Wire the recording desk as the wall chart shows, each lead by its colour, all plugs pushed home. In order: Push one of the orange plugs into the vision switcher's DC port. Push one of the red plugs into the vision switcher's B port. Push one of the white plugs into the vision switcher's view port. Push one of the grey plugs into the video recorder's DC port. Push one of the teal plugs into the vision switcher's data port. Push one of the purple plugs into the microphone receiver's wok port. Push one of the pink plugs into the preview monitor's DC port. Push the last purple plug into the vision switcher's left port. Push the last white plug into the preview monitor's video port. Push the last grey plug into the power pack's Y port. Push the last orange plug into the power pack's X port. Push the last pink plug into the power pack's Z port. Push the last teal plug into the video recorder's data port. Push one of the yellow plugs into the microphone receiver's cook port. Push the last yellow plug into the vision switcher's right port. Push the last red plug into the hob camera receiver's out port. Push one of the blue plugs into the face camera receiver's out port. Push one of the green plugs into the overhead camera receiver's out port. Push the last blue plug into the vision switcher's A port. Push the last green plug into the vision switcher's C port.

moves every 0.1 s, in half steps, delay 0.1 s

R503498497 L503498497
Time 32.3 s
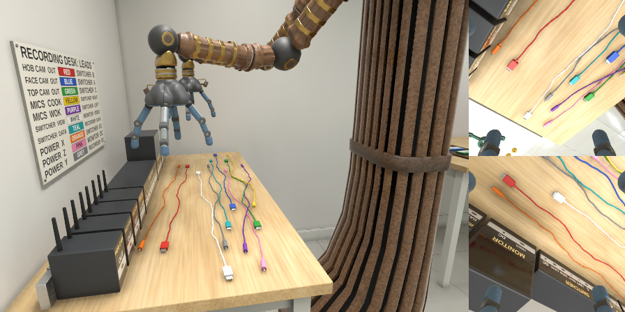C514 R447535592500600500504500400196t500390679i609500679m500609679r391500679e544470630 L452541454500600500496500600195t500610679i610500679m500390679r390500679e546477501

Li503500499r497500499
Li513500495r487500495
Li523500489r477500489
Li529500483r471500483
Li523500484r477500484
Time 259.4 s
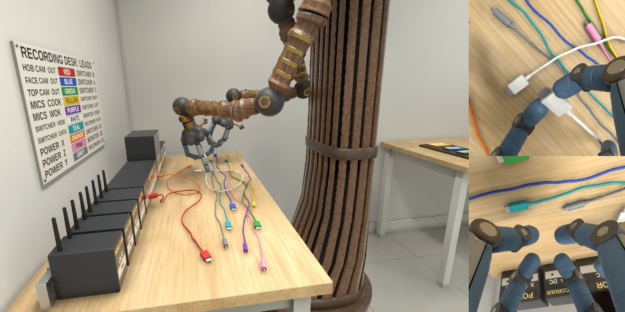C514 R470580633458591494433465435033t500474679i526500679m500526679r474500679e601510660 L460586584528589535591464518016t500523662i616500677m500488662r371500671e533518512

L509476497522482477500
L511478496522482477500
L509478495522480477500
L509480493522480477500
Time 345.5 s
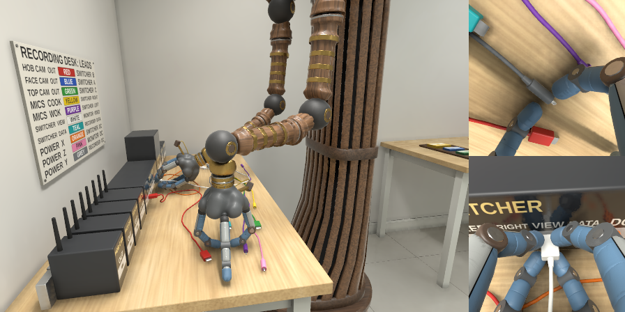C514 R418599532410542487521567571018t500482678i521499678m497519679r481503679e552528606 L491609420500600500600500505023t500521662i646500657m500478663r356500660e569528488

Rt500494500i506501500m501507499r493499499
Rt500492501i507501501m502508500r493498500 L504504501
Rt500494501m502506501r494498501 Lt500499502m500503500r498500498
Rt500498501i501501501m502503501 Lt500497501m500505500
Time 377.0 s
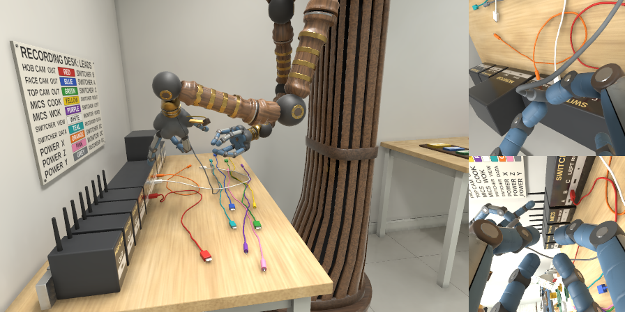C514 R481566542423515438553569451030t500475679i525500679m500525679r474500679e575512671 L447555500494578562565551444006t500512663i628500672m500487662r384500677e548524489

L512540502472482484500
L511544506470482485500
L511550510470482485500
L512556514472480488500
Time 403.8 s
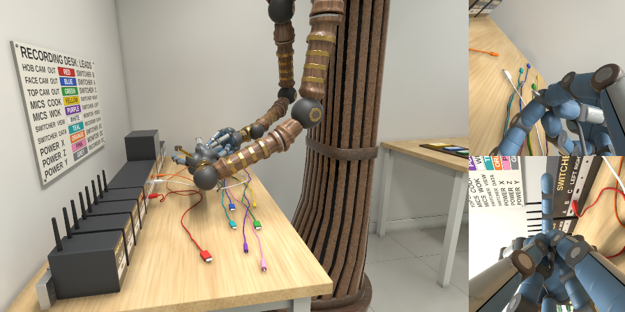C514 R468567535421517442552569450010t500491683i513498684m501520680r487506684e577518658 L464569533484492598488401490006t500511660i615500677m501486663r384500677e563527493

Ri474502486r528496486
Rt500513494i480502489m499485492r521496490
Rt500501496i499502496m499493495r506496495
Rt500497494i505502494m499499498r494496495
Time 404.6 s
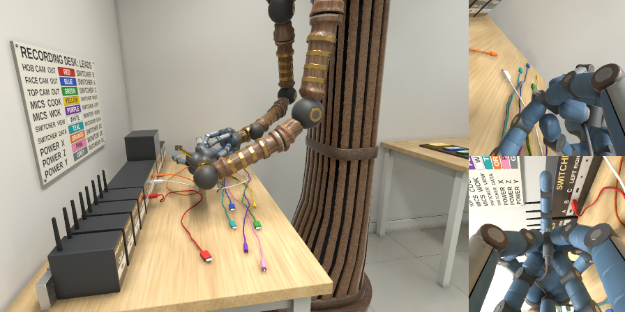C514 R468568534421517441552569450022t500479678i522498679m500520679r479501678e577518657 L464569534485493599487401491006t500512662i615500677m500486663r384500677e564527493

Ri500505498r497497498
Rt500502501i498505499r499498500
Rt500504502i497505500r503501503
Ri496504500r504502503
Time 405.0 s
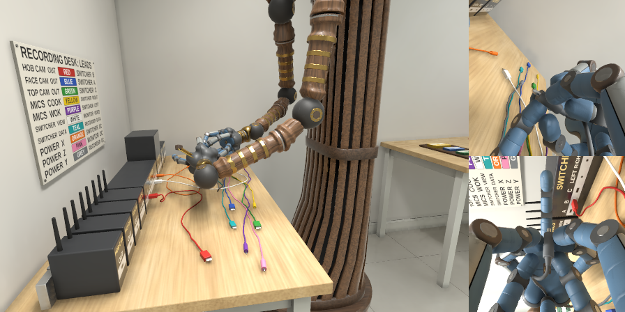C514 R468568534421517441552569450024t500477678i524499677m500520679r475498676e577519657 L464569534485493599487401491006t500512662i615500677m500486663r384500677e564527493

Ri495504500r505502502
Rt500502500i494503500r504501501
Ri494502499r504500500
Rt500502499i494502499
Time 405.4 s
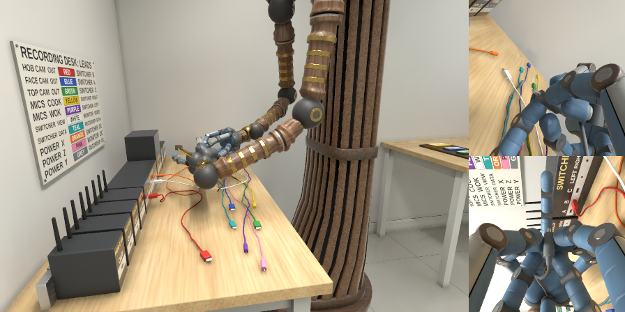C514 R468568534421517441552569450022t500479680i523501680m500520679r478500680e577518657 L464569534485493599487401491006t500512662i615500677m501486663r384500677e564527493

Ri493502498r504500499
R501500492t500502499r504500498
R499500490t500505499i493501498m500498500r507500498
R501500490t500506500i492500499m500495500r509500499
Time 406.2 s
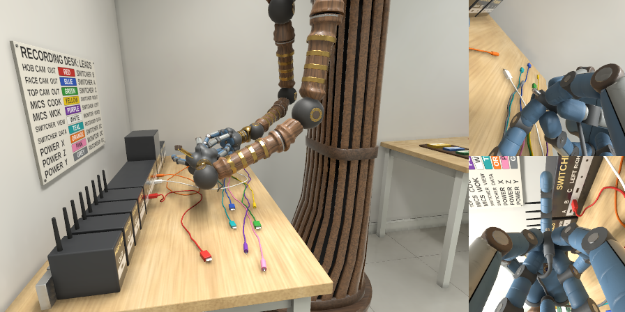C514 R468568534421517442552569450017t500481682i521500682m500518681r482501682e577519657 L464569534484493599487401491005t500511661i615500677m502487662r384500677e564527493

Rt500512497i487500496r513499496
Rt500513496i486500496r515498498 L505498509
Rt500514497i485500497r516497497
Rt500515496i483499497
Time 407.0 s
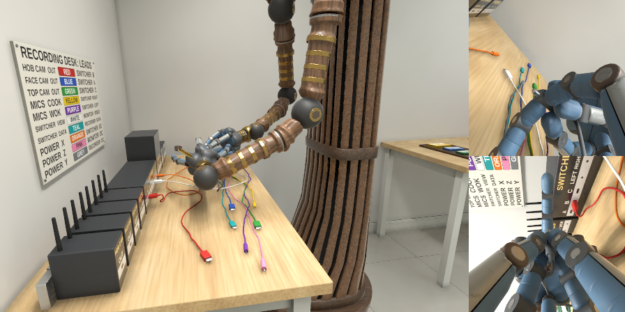C514 R468567534420517442552569450015t500487685i516499685m499521680r486505685e577518657 L464569533484493598487401491005t500511660i615500677m502486662r384500677e563527493

Ri472501484
hold
Rm500481490r528495486
hold
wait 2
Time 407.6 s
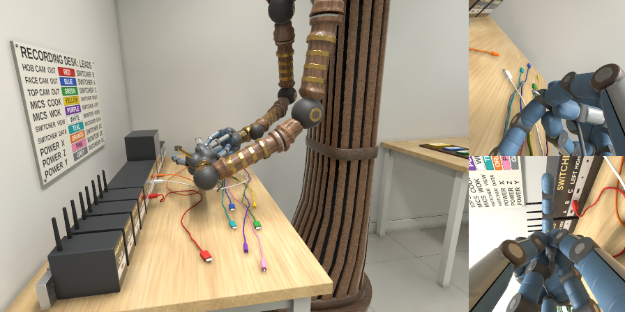C514 R468567534420517442552569449013t500487684i515498684m500520680r488505684e577519657 L464569533484493598487401491005t500511660i615500677m502486662r384500677e563527493

hold
Rt500521489i474502485r527496486
Rt500511493i483502489m500488493r516496492
Rt500496497i499502494m500499497r496496498
Rt500489497i509502495m500505499r490496495
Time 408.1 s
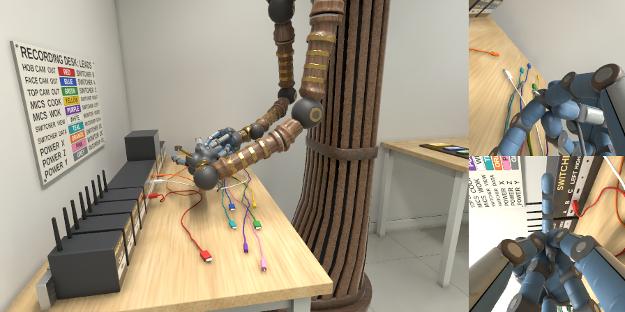C514 R468567534420517442552569449014t500486684i516498684m500519680r488505684e577519657 L464569533484493598487401491005t500511661i615500677m502486662r384500677e563527493

Rt500490495i511503496m500506499r484495496
Rt500489497i510504497m501506500r484495494
Rt500492497i507505498m500503500r486496495
Rr497499498
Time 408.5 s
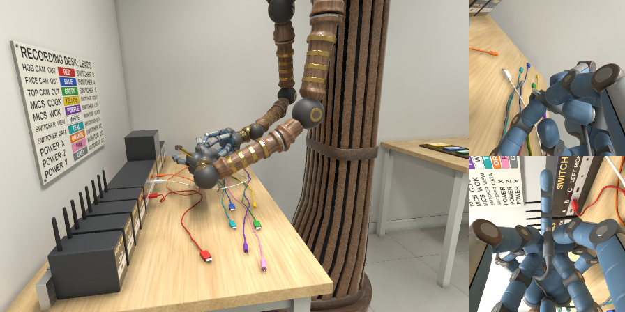C514 R468568533421517441552569450033t500473679i526498678m500525678r473500678e577519656 L464569534485493599487401491006t500512662i615500677m501486663r384500677e564527493

Rt500501500r502501502
Rt500503502i501504501r504501503
Rt500504501i499504501r504501501
Ri498504501
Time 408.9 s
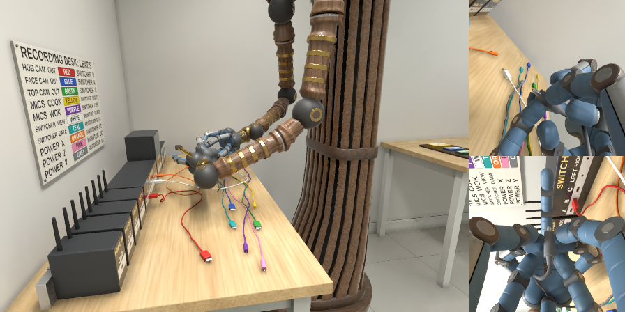C514 R468568533421517441552569450034t500473679i529499677m500526679r473500679e577519656 L464569534485493599487401491006t500512662i615500677m501486663r384500677e564527493

hold
Rt500502500i497503501
hold
Ri497503500
Rt500502499i497503500
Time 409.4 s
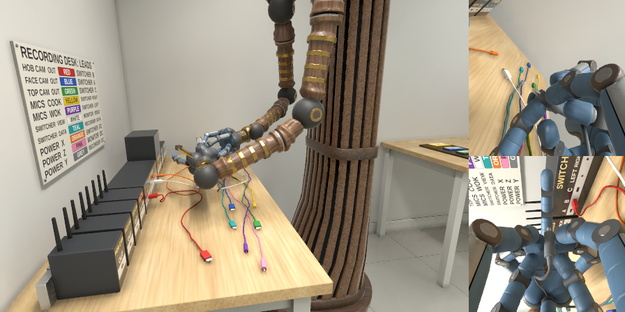C514 R468568533421517441552569450032t500474679i527500679m500526679r475500679e577519656 L464569534485493599487401491006t500512662i615500677m501486663r384500677e564527493

Ri497503500
Rt500502499i496503500
Rt500502499
R504498499
R514496504
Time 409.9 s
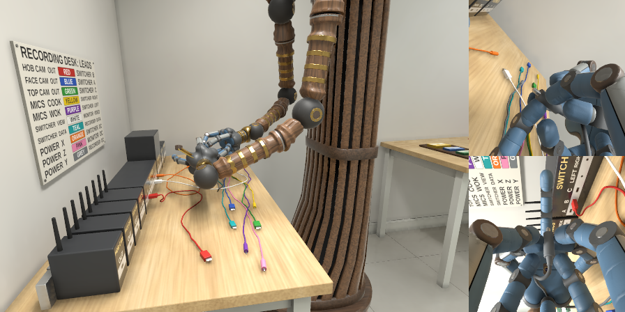C514 R468568533421517441552569450031t500475679i526500680m500526679r475500679e577519656 L464569534485493599487401491006t500512662i615500677m501486662r384500677e564527493

R525494512i497503498
R530494519
R531494523t500499500
R536494528498496502500i501498500
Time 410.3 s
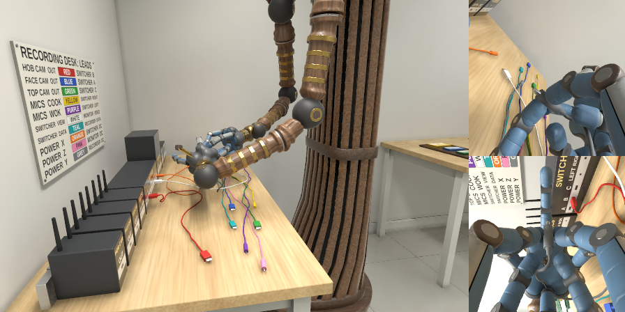C514 R472567536421517441552569450030t500476678i524503679m500526679r475500679e578517660 L464569535485493599487401491006t500512662i615500677m501486663r384500677e564527493

R538496530498494502500
R530496527498494502500
R522496517i501499500
hold
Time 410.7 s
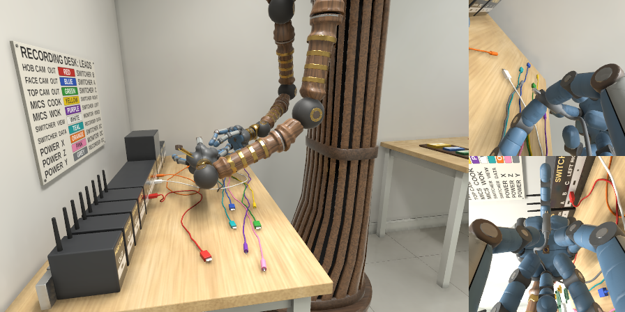C514 R479566542423516438554569451031t500475678i524501679m500526679r475500679e579513669 L464569535485493599487401491006t500512662i615500677m501486663r384500677e564527493

hold
R502500498
hold
hold
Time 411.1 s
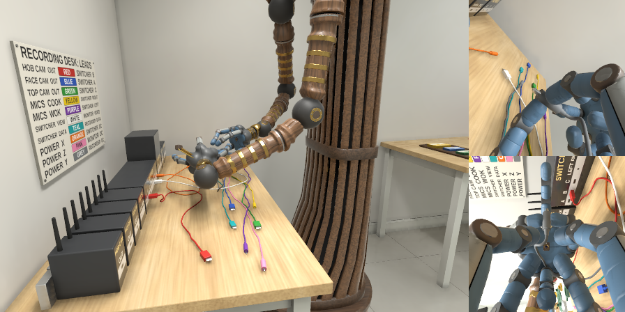C514 R480566543423516438554569451031t500475678i525500678m500526679r475500679e578512670 L464569535485493599487401491006t500512662i615500677m501486663r384500677e564527493

hold
hold
R504500501 L504498501
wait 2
R502498500
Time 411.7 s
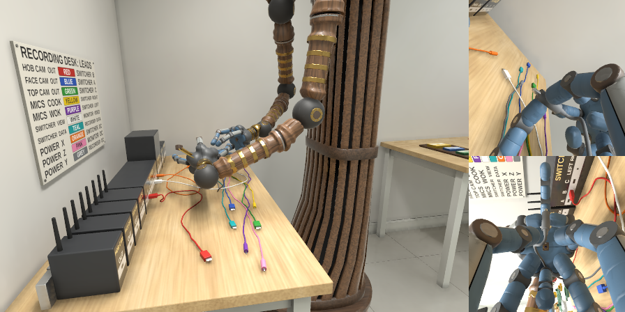C514 R480566543423516438554569451031t500475678i525500678m500526679r475500679e578512670 L464569535485493599487401491006t500512662i615500677m501486663r384500677e564527493

hold
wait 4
R491500493500502500500
R478500485500504500500
R469500477502504500500
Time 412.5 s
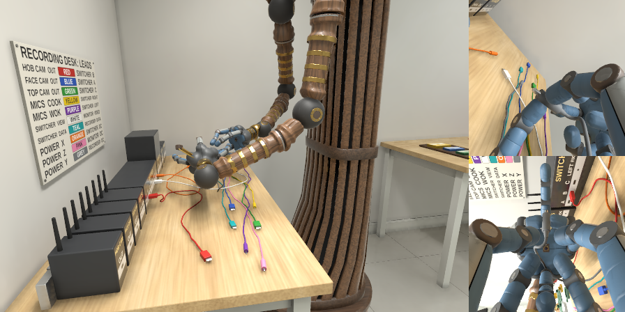C514 R479566542423516439553569450031t500475678i525500678m500526679r475500679e578512669 L464569535485493599487401491006t500512662i615500677m501486663r384500677e564527493

R465502475502504500500
R471502477
R476504482500502500500
R478504485
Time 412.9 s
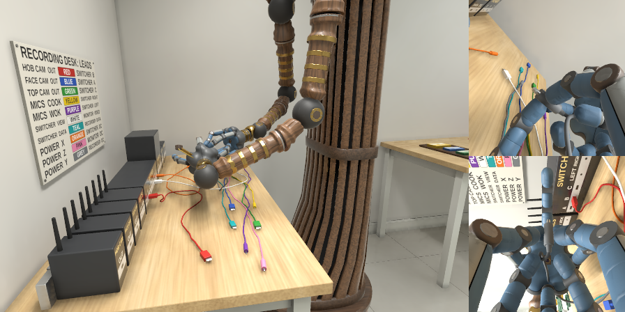C514 R471567537421516441552569450031t500475678i525500678m500526679r475500678e577517661 L464569535485493599487401491006t500512662i615500677m501486663r384500677e564527493

R480504483
R489502490r500500501
hold
hold
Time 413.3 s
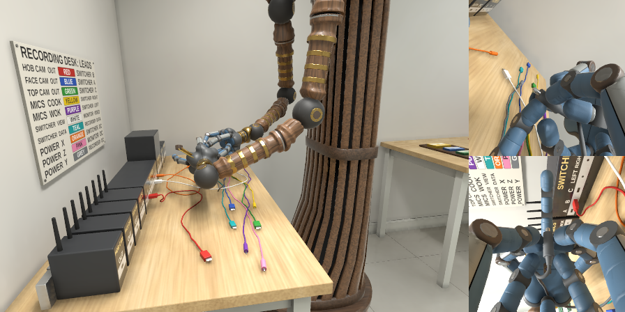C514 R468568534421516441552569449031t500475678i525500678m500526679r475500679e576518658 L464569535485493599487401491006t500512662i615500677m501486663r384500677e564527493

Rt500502501i498500501m500498501r503500500
Rt500504500i496500500m500496500r506500499
Rt500504500i495500500m500495500r506500499
Rt500505500i494500500m500494500r506500500
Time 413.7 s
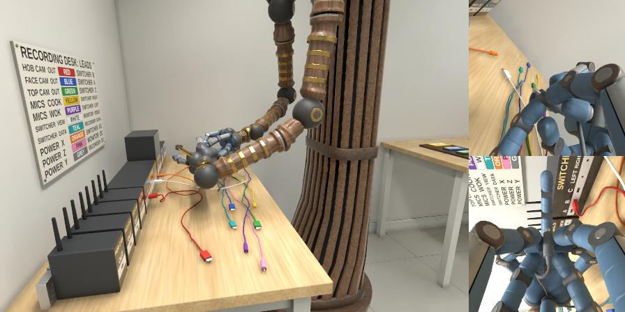C514 R468568535421516441552569449026t500477679i524500679m500523679r478500679e576518658 L464569535485493599487401491006t500512662i615500677m501487663r384500677e564527493

Rt500505500i494500500m500495500r506500500
Rt500506500i493500499m500494500r507500499
Rt500507499i491500498m500494499r509499498
Rt500508498i490500498m500493499r510499498
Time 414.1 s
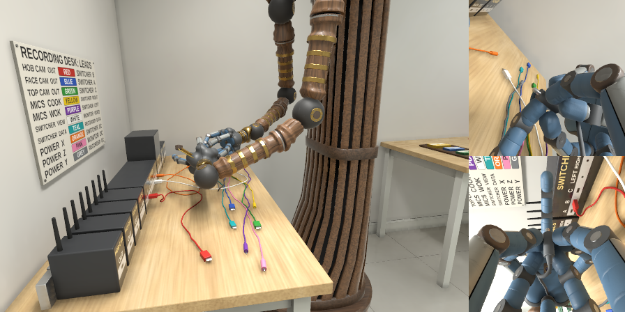C514 R468568535421516441552569449019t500480681i522500681m500518680r480501681e576518658 L464569534485493599487401491005t500512662i615500677m501487663r384500677e564527493

Rt500509498i490500498m500492499r510499498
Rt500510498i488500497m501498499r512499497
Rt500510497i487500496r513499496
Rt500512497i486500496m501498497r515498498
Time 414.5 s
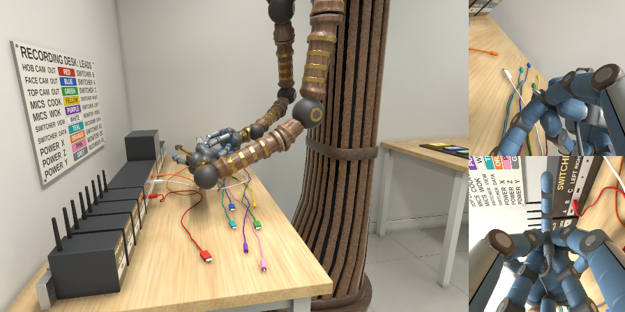C514 R468568535421516441552569449016t500482682i520500683m499518681r482502683e576518658 L464569534484493599487401491005t500511662i615500677m502487662r384500677e564527493

Rt500512497i485499497r516497497
Rt500513496i484499497r516497495
Rt500514496i483500495
Rt500513494i482501492m500490496r518496492
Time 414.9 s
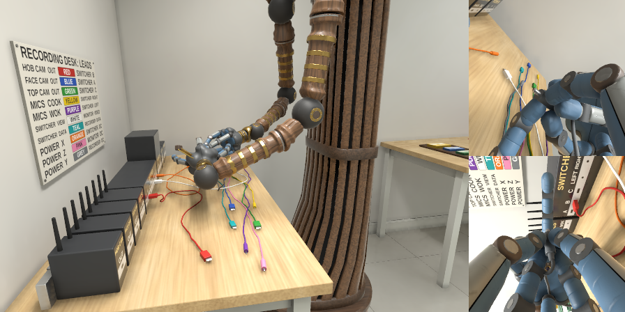C514 R468567535421516441551569449014t500486684i517499686m500520681r484504686e576518658 L464569534484493599487401491005t500511661i615500677m502487662r384500677e564527493

Rt500516491i476501489m500484493r525496489
Rt500520488i471500485m501479489r531496484
Ri471501485m501479489
Ri471501485
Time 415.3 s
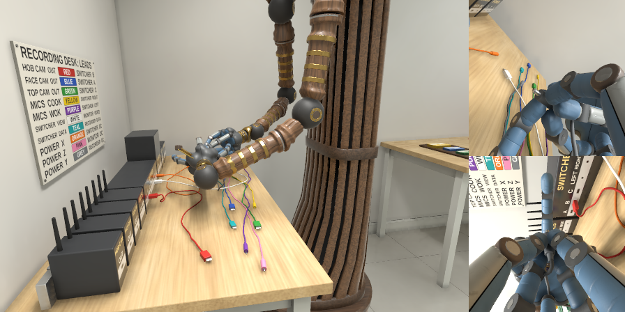C514 R468568535421516441551569449010t500489682i514499685m499518681r485504685e576518658 L464569534484493599487401491005t500511661i615500677m502487662r384500677e564527493

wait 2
Rt500516491i474501486m501482490r528496486
Rt500506495i485501491m502489493r517496491
Rt500494498i503501496m502498497r498496496
Rt500494497i510501497m502503498r496496493
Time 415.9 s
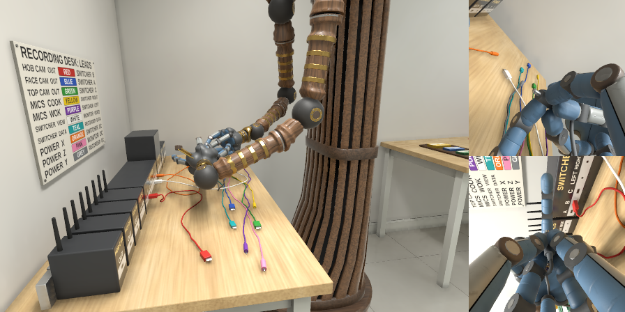C514 R468568535421516441551569449011t500487682i515498685m499518680r485504685e576518658 L464569534484493599487401491005t500512662i615500677m502487662r384500677e564527493

Rt500491498i511502497r493496493
Rt500494498i505503494r494496494
Rt500495498m501502500r495496496
Rt500497499i499502495m500501500
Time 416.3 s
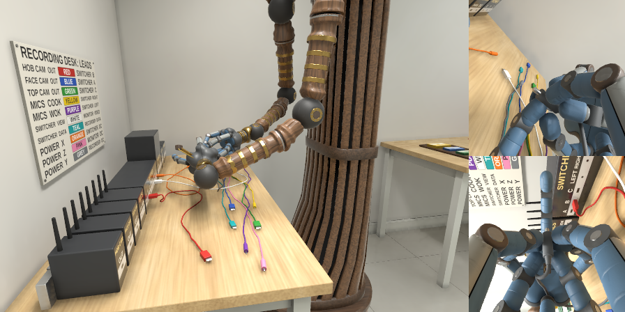C514 R468568535421516441552569449022t500479678i523500679m500520678r478500677e576518658 L464569535485493599487401491006t500512662i615500677m501487663r384500677e564527493

Ri499502498r498498500
Rt500500501i498502499m500499500r500499501
R502500498i497501500r501500502
R501500494t500502501i496501500
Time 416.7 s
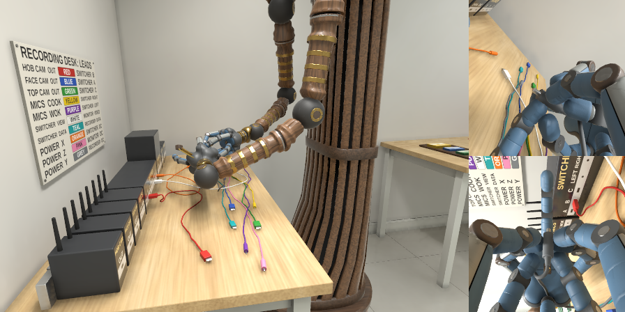C514 R468568534421516441552569450025t500477678i524500676m500521678r476499676e576518658 L464569535485493599487401491006t500512662i615500677m500487663r384500677e564527493

R499500492t500502501i500500502m500496501r499501502
Rt500504500i498500501m500496500r502501501
Rt500505500i497500501m500495500r503501501
Rt500506499i496500500m500494499r505500500
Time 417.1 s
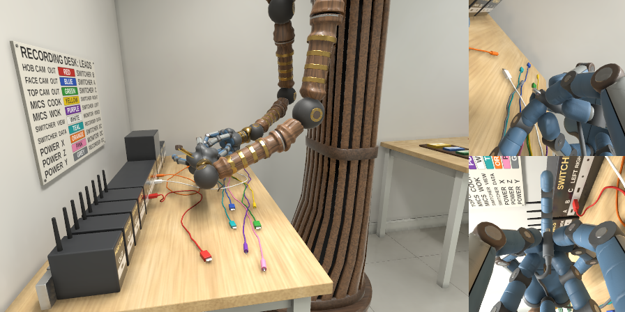C514 R468568534421516441552569449021t500478679i524500678m500519680r476500679e576519657 L464569534484493599487401491005t500512662i615500677m501487663r384500677e564527493

Rt500506499i495500500m500494499r506500500
Rt500507499i494500499m500493499r507500499
Rt500508499i493500499m500492499r508500499
Rt500509498i492500499m500496498r509499498
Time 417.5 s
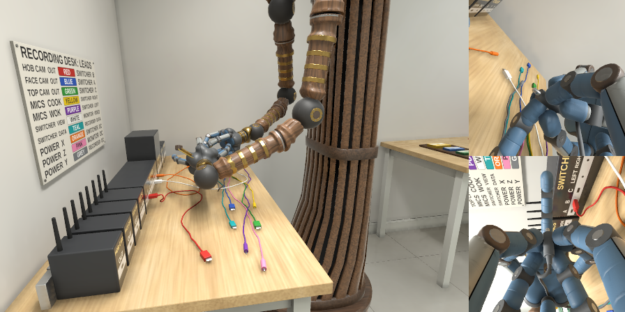C514 R468568534421516441551569449017t500480681i522500680m499516681r479501681e576519657 L464569534484493599487401491005t500511661i615500677m502487662r384500677e564527493

Rt500510498i491500499r510499498
Rt500511497i490500498r511499497
Rt500512497i489500497r512498497
Rt500513496i487500496r513498496
